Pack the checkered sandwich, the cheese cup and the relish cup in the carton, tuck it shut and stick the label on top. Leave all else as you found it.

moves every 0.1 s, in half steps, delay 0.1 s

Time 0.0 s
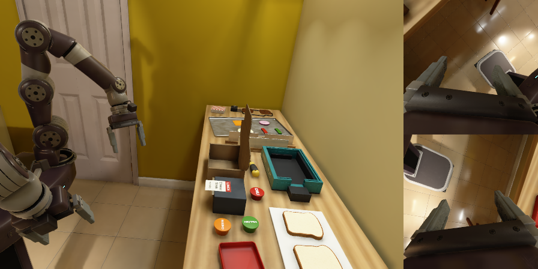C525 R427616357513590541588471537094e370519349 L439613451526590465419502442094e374518448

hold
R498496500 L498496500
R498488500e500490500 L498490500e500490500
R500478500e502478500 L500478500e502478500
R500470500e504468500 L500468500e502468502
R500462500e500462500 L500460500e500462500
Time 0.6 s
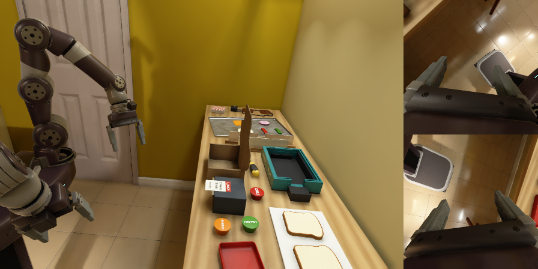C525 R427614357513590541588471537094e370517350 L439610451526590465419502442094e374515448

R498450500e496458500 L500450500e496458498
R498446500e492456503 L498446500e494456497
R498448498e494456503 L498448498e496456498
R500454498e500456500 L498454498e500456500
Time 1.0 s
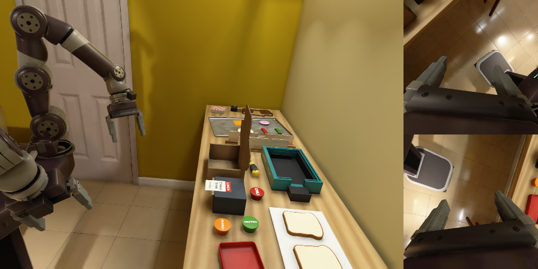C525 R427603357513590541588471537094e368506350 L439599451526590466419502442094e373505447

R500456500e502456500 L500456500e502456500
R500458500e502456500 L500458500e502458500
R498458500e502458500 L500458500e502458500
R498458500e500458500 L498456500e500458500
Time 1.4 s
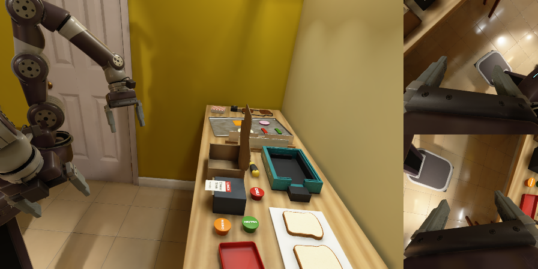C525 R427594357513590541588471537094e369497350 L439590451526590465419501442094e373496447

R500458500e500458500 L498458500e500458500
R500456500e500458500 L498456500e500458500
R500456500e502456500 L500458500e502456500
R498456500e500456500 L500456500e502456500
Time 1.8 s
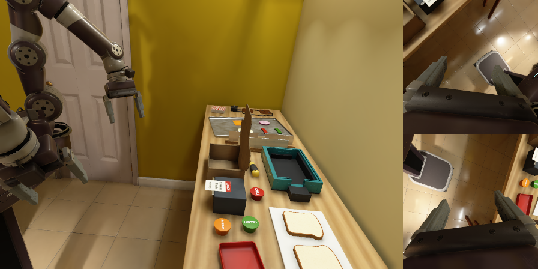C525 R427585357513590541588471537094e369488350 L439581451526590465419502442094e373487447

R498456500e500456500 L500456500e500456500
R500456500e500456500 L498454500e498456500
R500456500e502456500 L498456498e500456500
R498454500e500456500 L498456498e500456500
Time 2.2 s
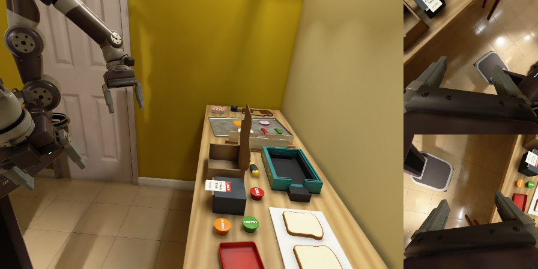C525 R427576357513590541588471537094e369479350 L439572451526590465419502442094e373477447

R498454500e498456500 L500454500e500456500
R500456498e500456500 L500454500e500456500
R500458500e502458500 L500458500e502456500
R498458500e500458500 L498458500e500458500
